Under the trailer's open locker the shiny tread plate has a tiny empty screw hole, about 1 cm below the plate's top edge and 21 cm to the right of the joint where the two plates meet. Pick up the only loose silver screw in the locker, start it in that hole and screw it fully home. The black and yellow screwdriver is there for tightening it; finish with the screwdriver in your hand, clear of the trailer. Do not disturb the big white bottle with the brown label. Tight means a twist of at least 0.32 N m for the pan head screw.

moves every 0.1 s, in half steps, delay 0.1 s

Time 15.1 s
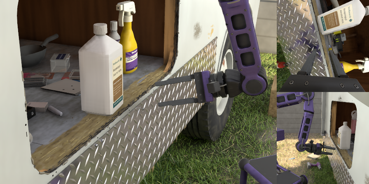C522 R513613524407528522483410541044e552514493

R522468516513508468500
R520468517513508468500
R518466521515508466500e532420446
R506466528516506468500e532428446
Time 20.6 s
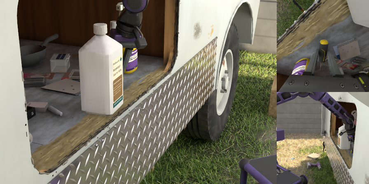C522 R483610554473594522412485455028e568504515

R530500483500464500500
R528500481498466501500
R528500481498466501500
R528498481500464500500
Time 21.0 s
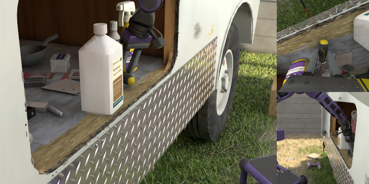C522 R490610549468594512429485431028e578498522

R530500480500464500500
R528502481500466500500
R528504481500468500500e538508534
R527508482500470500500e535512533
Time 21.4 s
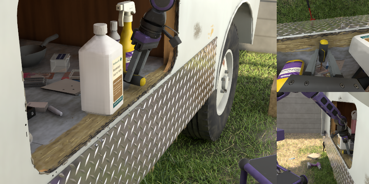C522 R496611545466594504450485415028e586498528

R518514491498482501500e518512521
R505516496499494498500
R499514498
R500508500500500500518
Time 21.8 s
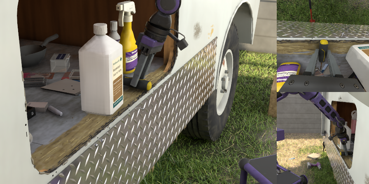C522 R498614544466594501457485411028e588500531

hold
hold
hold
hold
